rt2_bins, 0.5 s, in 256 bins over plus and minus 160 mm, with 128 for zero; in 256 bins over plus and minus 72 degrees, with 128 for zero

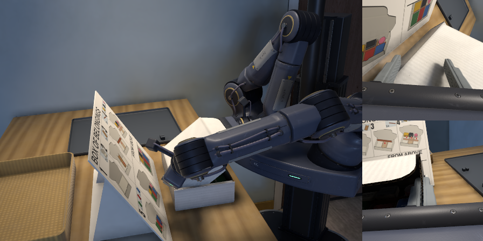R 333 -196 104, 74 -67 -2, -67 -74 -5, 2. L 529 -136 93, -49 -65 -58, -79 6 60, 76. Base. Camera 1140 402 586, -70 -59 -40, -63 78 -4

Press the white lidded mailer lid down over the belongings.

0 128 128 128 128 128 128 208 125 126 126 127 127 128 78 128 128 128
